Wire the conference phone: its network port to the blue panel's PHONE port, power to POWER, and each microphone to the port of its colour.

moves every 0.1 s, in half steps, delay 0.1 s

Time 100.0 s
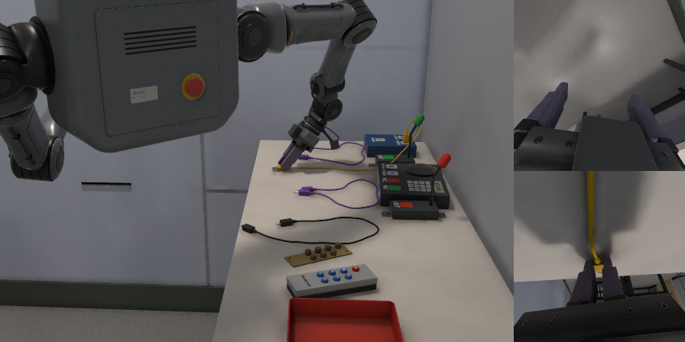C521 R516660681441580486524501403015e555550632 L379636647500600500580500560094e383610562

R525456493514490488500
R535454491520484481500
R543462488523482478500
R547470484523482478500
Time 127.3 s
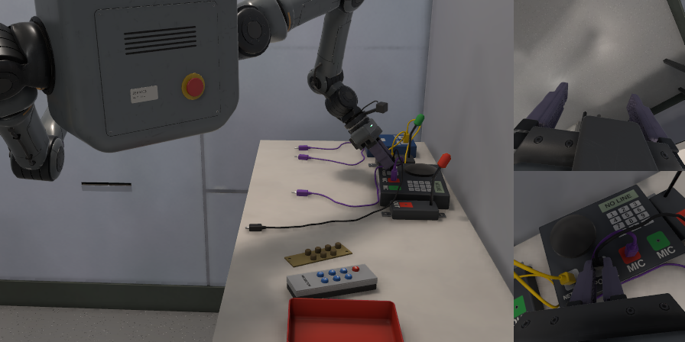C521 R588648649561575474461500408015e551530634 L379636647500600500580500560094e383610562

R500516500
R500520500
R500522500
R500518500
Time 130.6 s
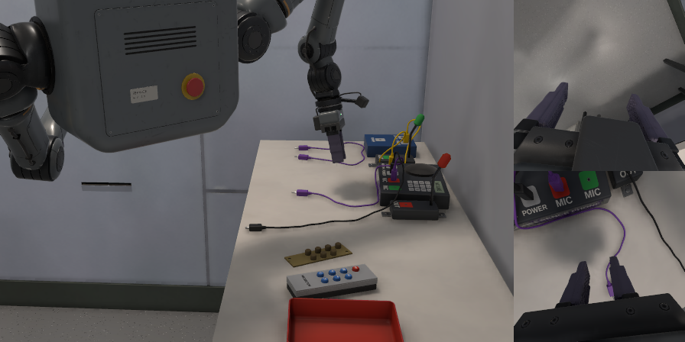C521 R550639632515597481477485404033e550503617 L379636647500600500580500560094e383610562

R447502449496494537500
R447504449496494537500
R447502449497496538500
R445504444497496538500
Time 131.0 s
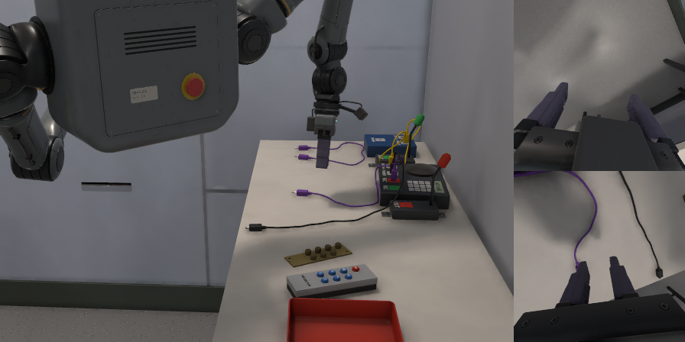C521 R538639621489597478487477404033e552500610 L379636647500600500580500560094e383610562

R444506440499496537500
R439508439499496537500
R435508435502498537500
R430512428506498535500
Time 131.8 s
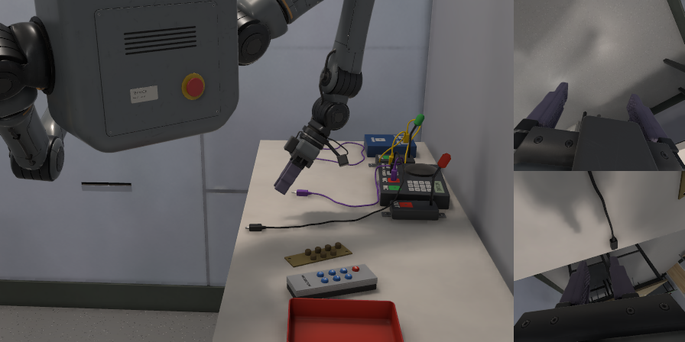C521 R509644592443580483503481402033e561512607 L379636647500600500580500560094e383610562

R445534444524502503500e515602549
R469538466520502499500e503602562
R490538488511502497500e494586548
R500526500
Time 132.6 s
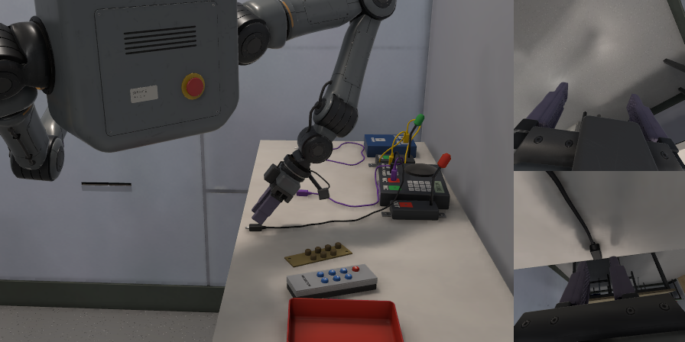C521 R498655580440580499503500400033e564538619 L379636647500600500580500560094e383610562

hold
hold
R499500501
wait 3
R501512501
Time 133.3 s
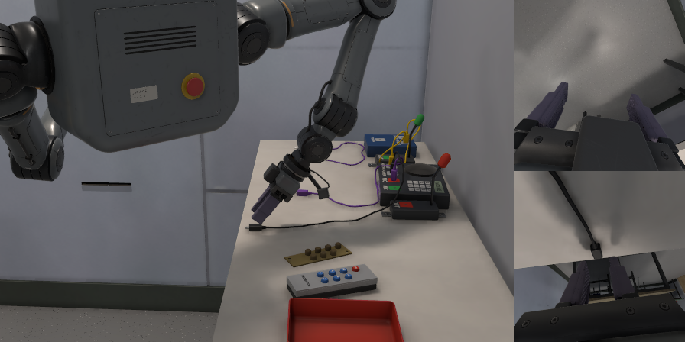C521 R498654581440580499503500400033e564538619 L379636647500600500580500560094e383610562

R501524501
R501528501499500501500e494534519
R501526501e490536520
R501516501
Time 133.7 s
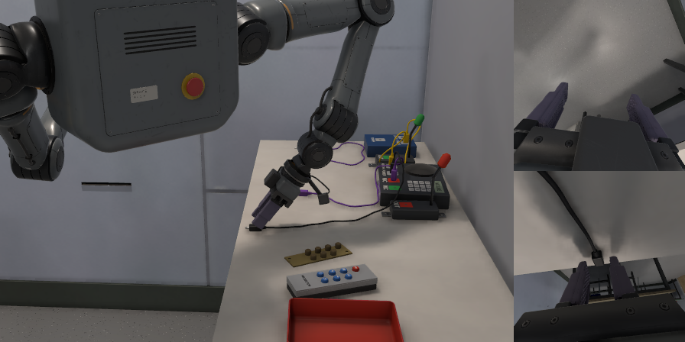C521 R498658581440580498503500400033e563543621 L379636647500600500580500560094e383610562

hold
R500500500
R500500500500500500475
hold
hold
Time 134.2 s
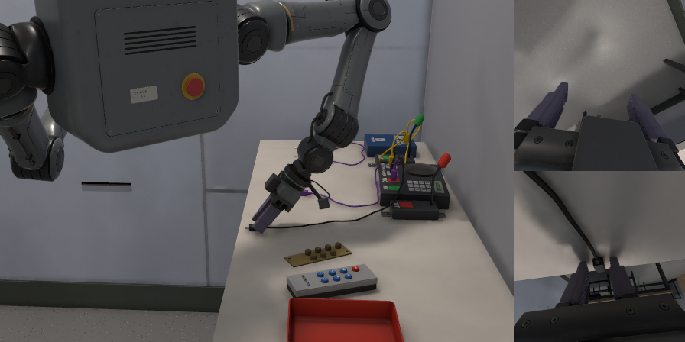C521 R498660581439580498503500400033e562546623 L379636647500600500580500560094e383610562

hold
hold
hold
hold
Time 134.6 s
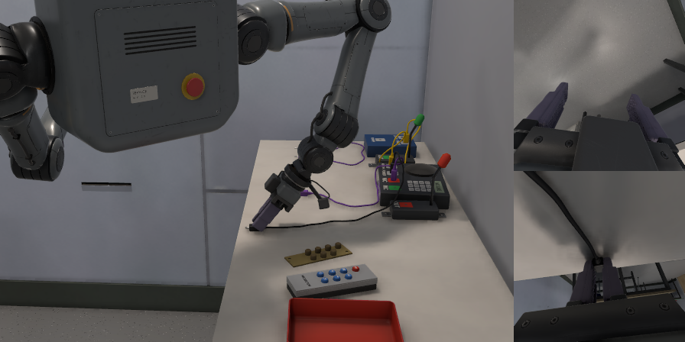C521 R498660581439580498503500400015e562545623 L379636647500600500580500560094e383610562

hold
R505486507499498499500
R512468516499496499500e498440493
R521450530496486499500e492396485
R527440538493478496500
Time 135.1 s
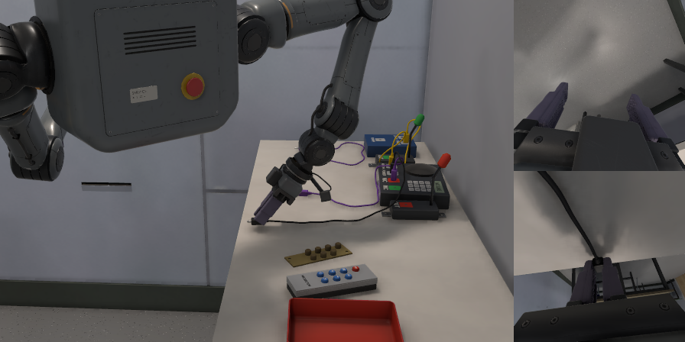C521 R500656583440580496505499400015e562539622 L379636647500600500580500560094e383610562

R534440552494472495500
R541450565497470494500
R547462576501470496500
R552472583507470495500
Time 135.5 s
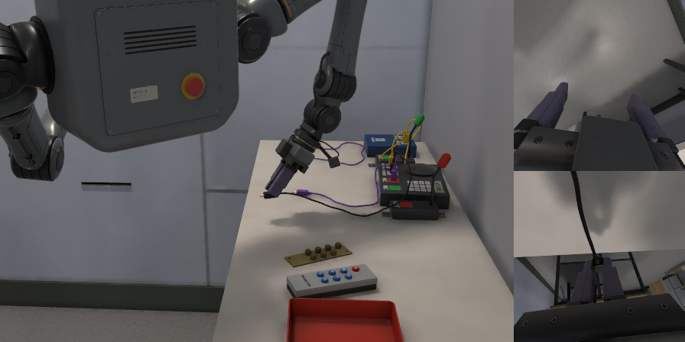C521 R508644596446582481526495404015e557513616 L379636647500600500580500560094e383610562

R555478588513470495500
R555480591518472495500
R555480591524476495500
R557482592527480495500
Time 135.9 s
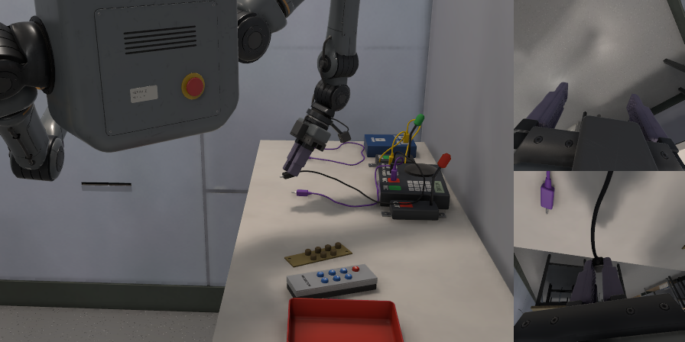C521 R520639615453586479546504411015e551503614 L379636647500600500580500560094e383610562

R558482594529482494500
R558480594532486491500
R558484594535492491500
R555490594535496491500
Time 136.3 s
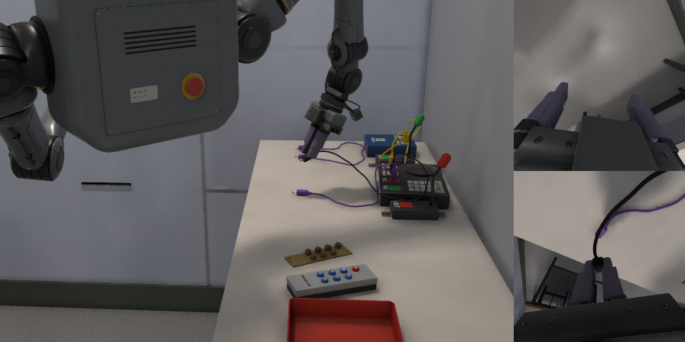C521 R532635636460591495557520421015e550498612 L379636647500600500580500560094e383610562

R557494592535502489500
R555500591535506486500
R555506588533508484500
R553510587530512482500
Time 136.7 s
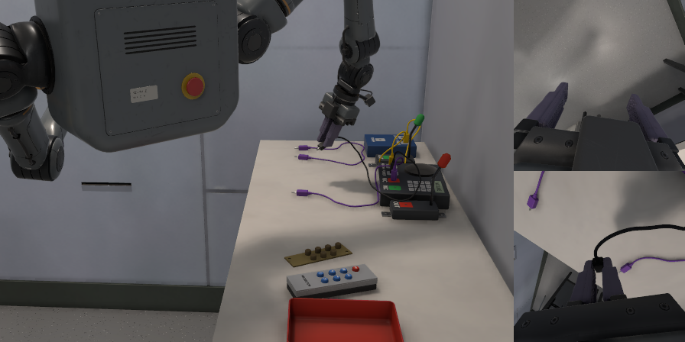C521 R544634656468593519559535427015e552500609 L379636647500600500580500560094e383610562

R553510584526516480500
R550510581525518479500
R547510579523522478500
R544512576519524477500
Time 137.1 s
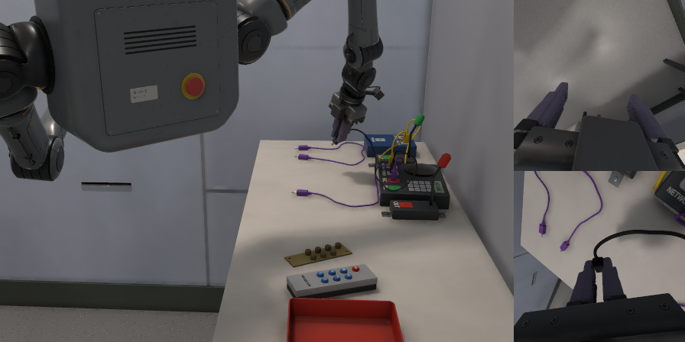C521 R556636675485591540556541428015e555505611 L379636647500600500580500560094e383610562

R544510573514524475500
R544508570512524473500
R543508566507524471500
R542510560504524471500
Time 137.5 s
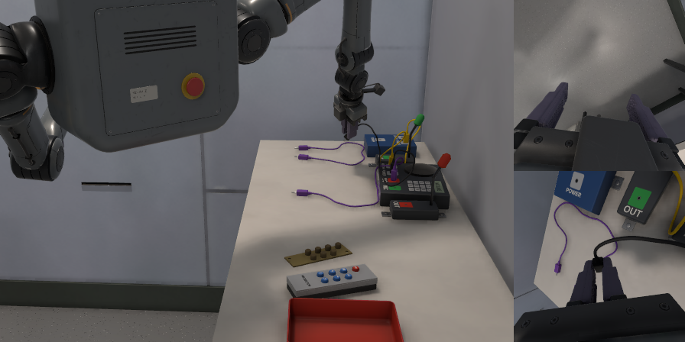C521 R566638691510586549550538423015e556512616 L379636647500600500580500560094e383610562

R541508559502524472500
R541506556499524472500
R541504553497524470500
R541502551496524469500
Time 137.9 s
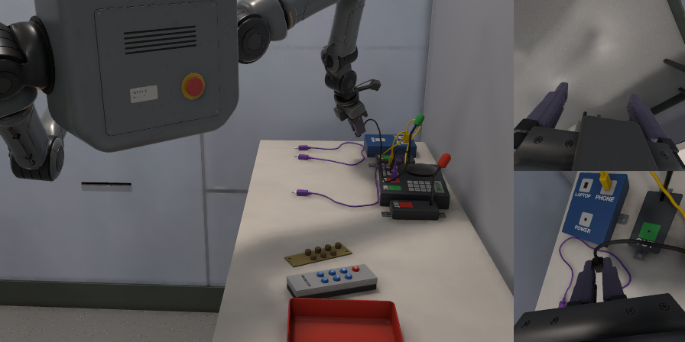C521 R575639704536581546543529415015e556522624 L379636647500600500580500560094e383610562

R540502548494524471500
R540500545492522471500
R542500543489522471500
R541502541489522471500
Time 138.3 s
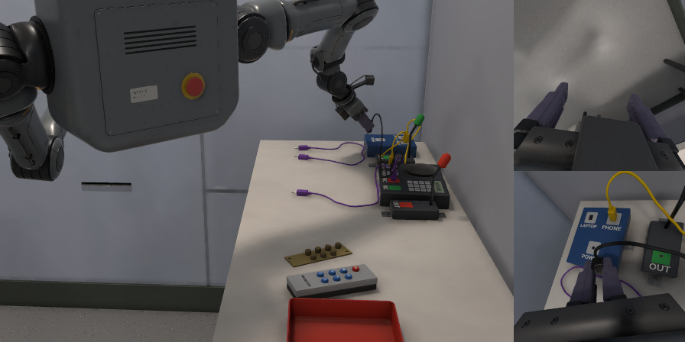C521 R584639715560572534533517407015e556541631 L379636647500600500580500560094e383610562

R541508538487520472500
R534514534486518474500
R519524523488512481500
R509528514
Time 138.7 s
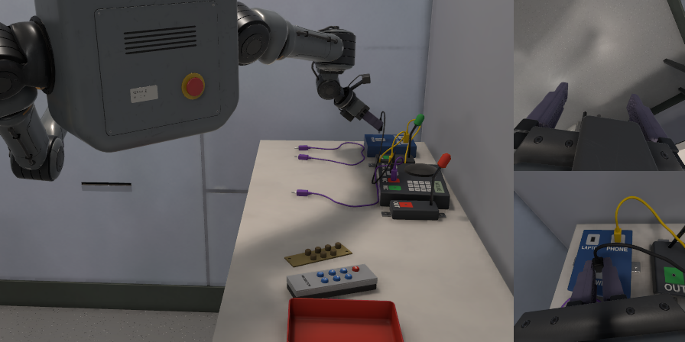C521 R592641722577562517520502402015e547568638 L379636647500600500580500560094e383610562

R505518507498500496500
R503506503
hold
hold
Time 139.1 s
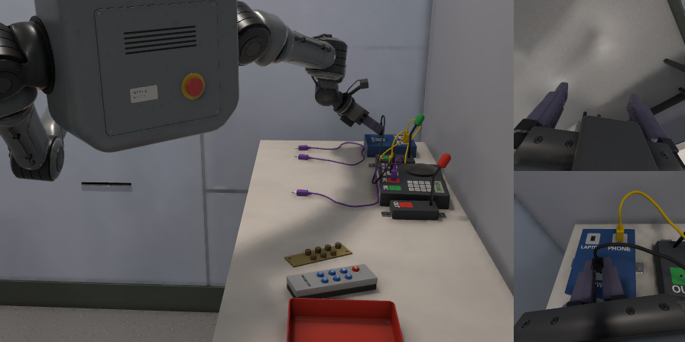C521 R593645723579559516520500402015e542573640 L379636647500600500580500560094e383610562

R500504503
R500508503500500503500
R500510503
R501508501
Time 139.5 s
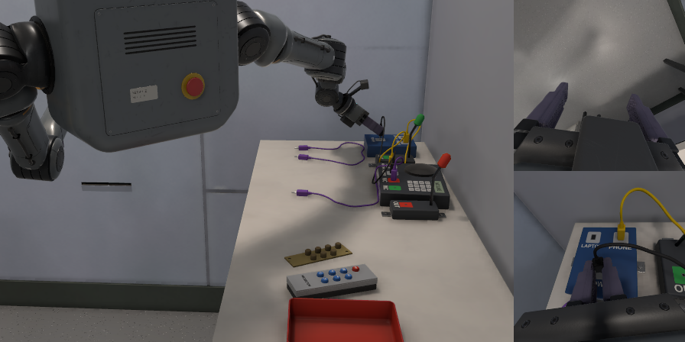C521 R593646724578560516520500402015e541574640 L379636647500600500580500560094e383610562

R500510500
R500510500
R500510500
hold
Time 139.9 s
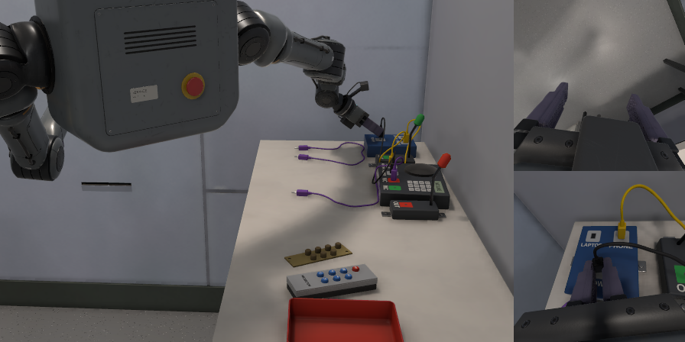C521 R593647724579560515519500402015e540574641 L379636647500600500580500560094e383610562

hold
R500510497
R500510494
hold
R501508499
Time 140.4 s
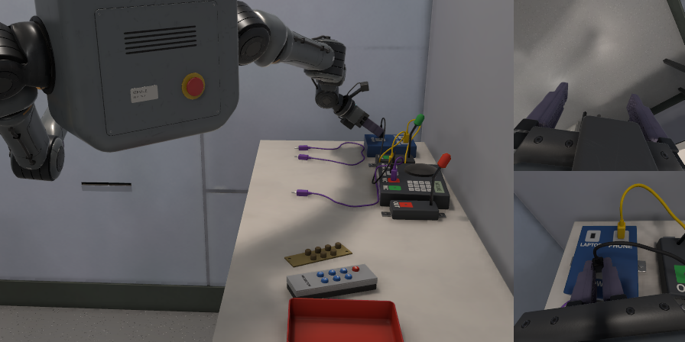C521 R593647724578560516520500402015e541574640 L379636647500600500580500560094e383610562

R500504500
R499504501
hold
R497504500
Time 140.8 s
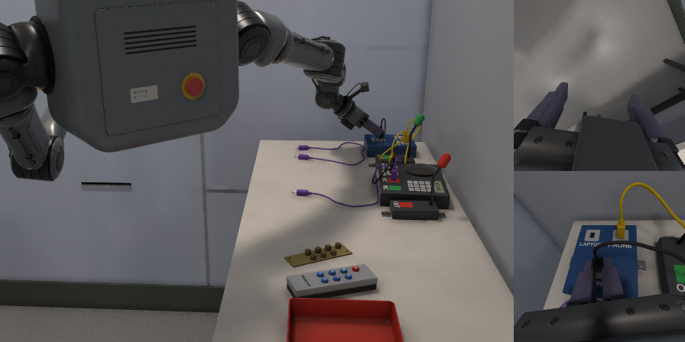C521 R593647724578560515519500402015e541575641 L379636647500600500580500560094e383610562

hold
R499504499
hold
hold
R499508501
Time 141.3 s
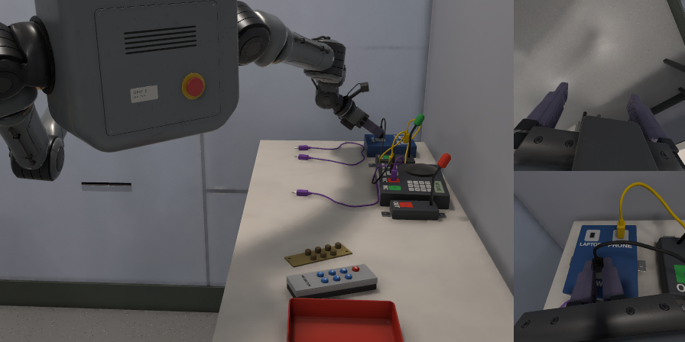C521 R593647724578560516519500402015e541575640 L379636647500600500580500560094e383610562

R499514501
R499520501
R499522501
R499520501
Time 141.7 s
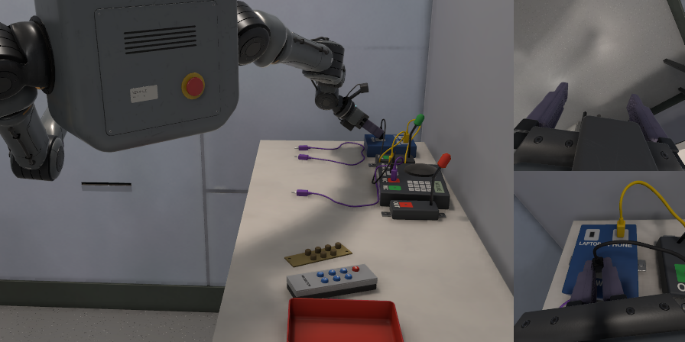C521 R593648724579560515519500402015e540575641 L379636647500600500580500560094e383610562

hold
hold
R500508500
R500500500
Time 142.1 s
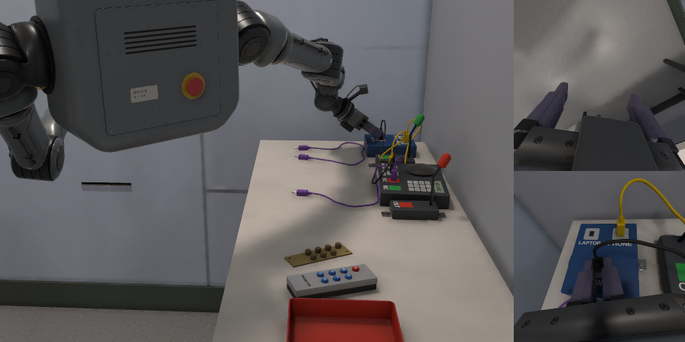C521 R593649724579559515519500402015e539576641 L379636647500600500580500560094e383610561

hold
R499498501
hold
hold
R499500501500500500510
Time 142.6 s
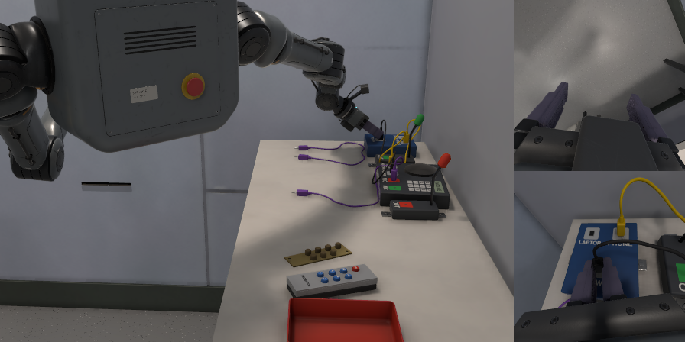C521 R593649724578560516519500402015e540575641 L379636647500600500580500560094e383610562

R499500501500500500508
hold
hold
hold
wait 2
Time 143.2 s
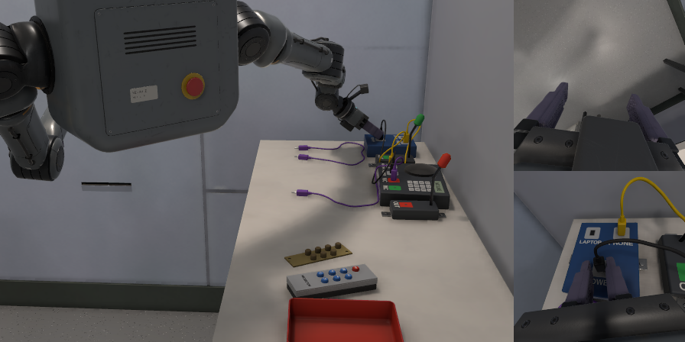C521 R593649724578560516520500402023e540575641 L379636647500600500580500560094e383610562

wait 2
R489486498500500500510
R476472494
R463468496503498508500
R453470495509496519500
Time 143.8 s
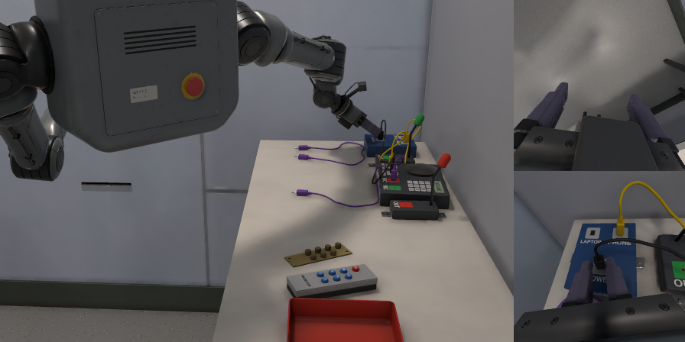C521 R590646723578560516520500402023e542574640 L379636647500600500580500560094e383610562

R450478495514496526500
R449484497516498530500
R448488498517498532500
R445490498518500533500
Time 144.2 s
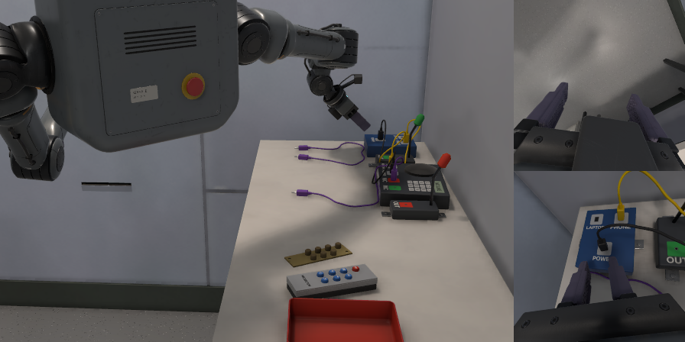C521 R580641722566571524521513403033e549565636 L379636647500600500580500560094e383610562

R443492497517502535500
R443494494514502535500
R443496488513504533500
R443498486511506535500
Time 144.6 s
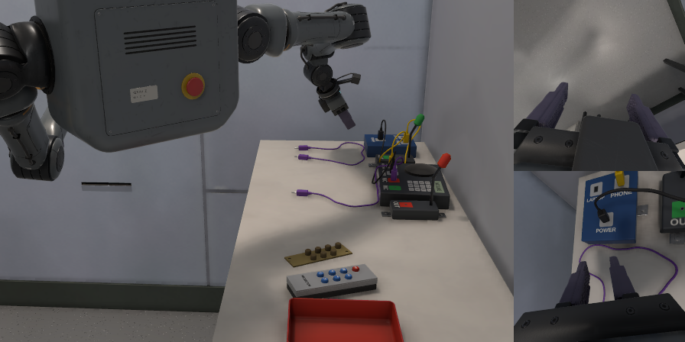C521 R568639722547581534515530406033e554551633 L379636647500600500580500560094e383610562

R445500483509508535500
R449502478506508535500
R452506478502508537500
R455508478497508536500
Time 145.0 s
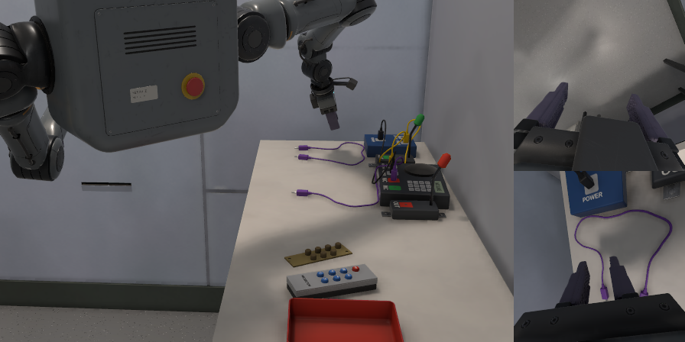C521 R556639718527588538501539408033e555537631 L379636647500600500580500560094e383610562

R458510478495508536500
R459512479495508536500
R461514481492508536500
R462516482490506534500
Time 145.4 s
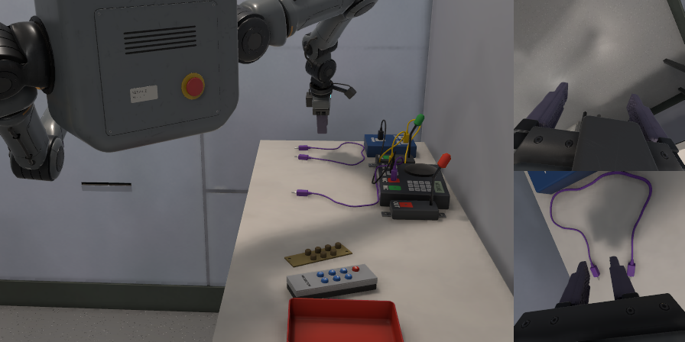C521 R546641713505594534485534407033e556533629 L379636647500600500580500560094e383610562

R465518482489504533500
R467518483487502535500
R470520483487502535500
R472522486487500535500
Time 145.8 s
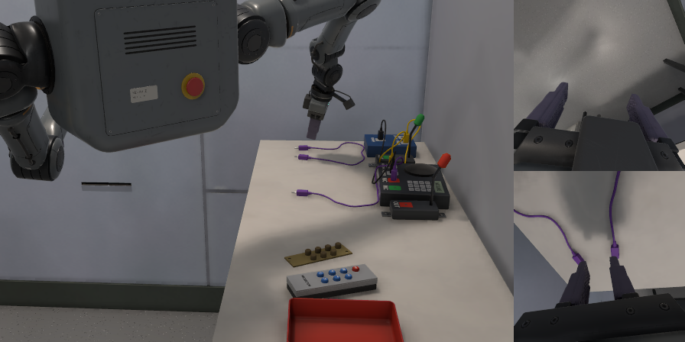C521 R538645709481595526474521406033e557535628 L379636647500600500580500560094e383610562

R478528488486500533500
R484532494487500532500
R490532496491500524500
R497530497495500514500
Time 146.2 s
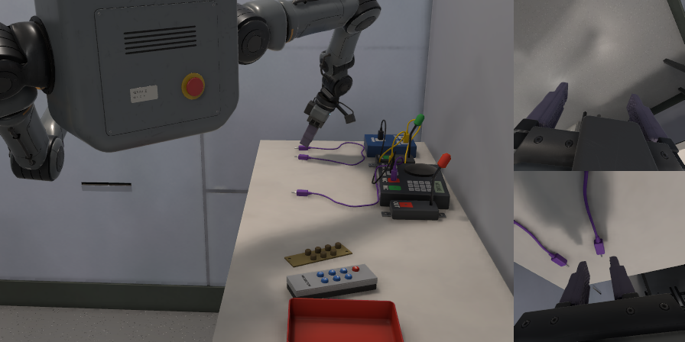C521 R533651706458589517471504404033e557543630 L379636647500600500580500560094e383610562

R501518499
hold
R501500501
hold
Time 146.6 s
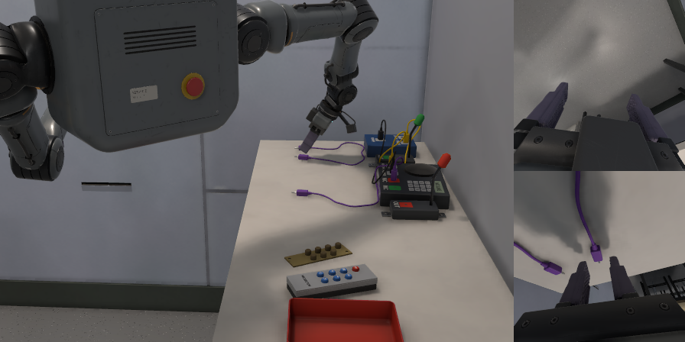C521 R533655706452587515471500404033e556548631 L379636647500600500580500560094e383610562

R500502500
R500512500
R500524503
R500528503
R500528503
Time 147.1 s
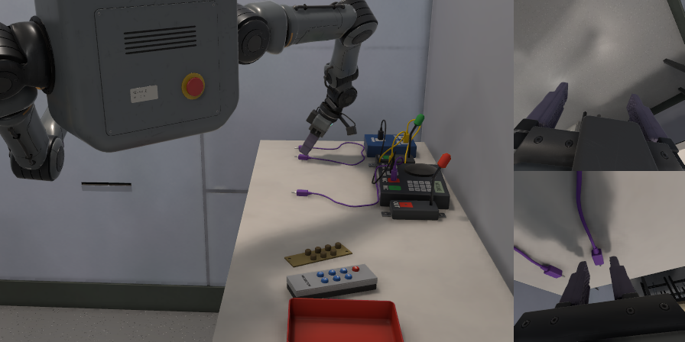C521 R533657706452587515471500404033e556551631 L379636647500600500580500560094e383610562

R501518501
hold
hold
R500500500500500500475
